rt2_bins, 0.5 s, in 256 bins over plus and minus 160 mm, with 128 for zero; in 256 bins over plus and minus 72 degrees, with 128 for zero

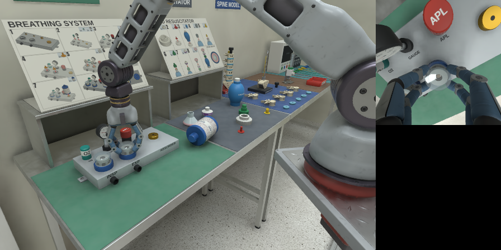R 745 -318 78, -1 -1 -100, -99 -15 1, 33, tips 19 -25 146, 18 24 146, -18 23 147, -18 -25 146. Base. Camera 633 385 472, -12 -90 -42, -99 13 0

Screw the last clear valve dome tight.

0 128 129 128 128 128 90 179 128 120 130 128 139 131 128 140 131 128 117 131 128 128 128
